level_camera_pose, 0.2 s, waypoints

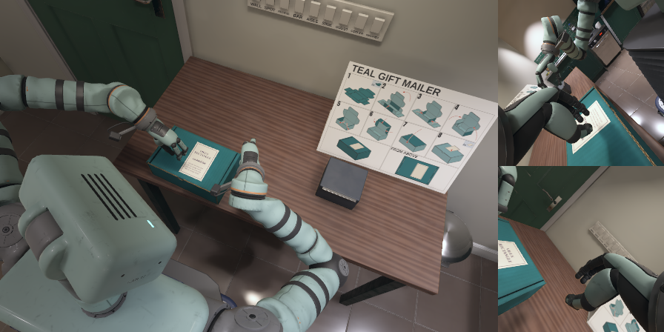R 14 716 433, 4 91 42, 9 -42 90, 31, tips 12 18 104, 18 61 106, 4 61 105. L -190 750 461, 16 99 -5, -91 16 38, 12, tips 11 -27 103, 20 -52 106, 3 -51 106. Base. Camera 1686, 2 87 49, 100 -2 0
R504679358504591542509458590031t500500500i500500500m500500500 L452687365516599495409516538012t500500500i500500500m500500500 B500500500

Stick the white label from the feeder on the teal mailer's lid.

R503679359504591542509458590031m499501501 L442683372523597493409524533028t500509500i500494500m501492500
